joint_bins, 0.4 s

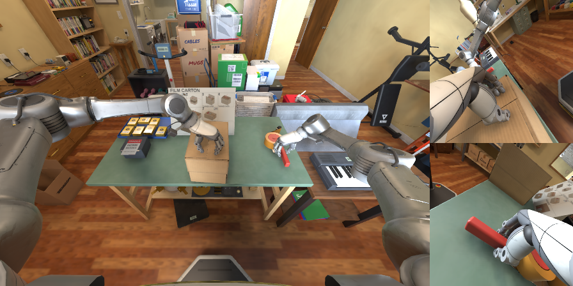R joints 54 49 -70 33 -49 76 71, 670 -387 827, -3 0 -100, 4 100 0, 16, tips 15 31 134, 28 62 135, 6 63 135, -12 63 132. L joints 76 51 -80 98 -69 48 138, 534 24 1009, 0 0 -100, 3 100 0, 42, tips 14 -23 134, 25 -80 135, 6 -82 135, -12 -84 131. Torso joints 767. Base. Head 0 46. Camera 136 -2 1467, 70 0 -72, 0 -100 0

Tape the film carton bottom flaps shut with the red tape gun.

137 135 126 163 130 124 210 2 129 128 129 128 127 128 128 127 128 128 128 128 128 128 128 128 128 128 128 115 128 128 128 128 128 128 128 128 128 128 128 128 128 128 128 128 128 128
